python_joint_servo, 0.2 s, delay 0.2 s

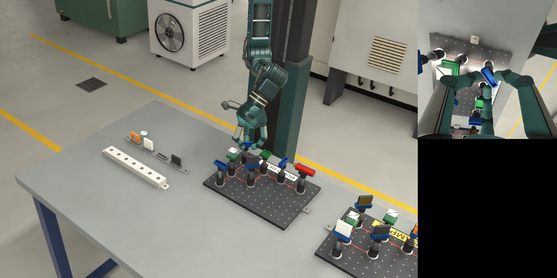R joints -45 3 107 -36 -89 -127, 366 188 951, -1 -5 -100, -96 27 0, 26, tips 0 -22 152, 19 11 152, -18 10 152. Torso joints 832. Base. Camera 1305 788 1768, -63 -51 -59, -64 77 2
arm.servo_j([-0.784, 0.050, 1.860, -0.621, -1.557, -2.213])
arm.gripper.move(0.026)
arm.move_thumb(0.000, -0.022, 0.152)
arm.move_index(0.019, 0.011, 0.152)
arm.move_middle(-0.018, 0.010, 0.152)
torso.move(0.832)
base.move(0.000, 0.000, 0.000)

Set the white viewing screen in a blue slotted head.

arm.servo_j([-0.720, 0.068, 1.970, -0.615, -1.648, -2.302])
arm.gripper.move(0.033)
arm.move_thumb(0.000, -0.025, 0.152)
arm.move_index(0.021, 0.012, 0.153)
arm.move_middle(-0.021, 0.013, 0.152)
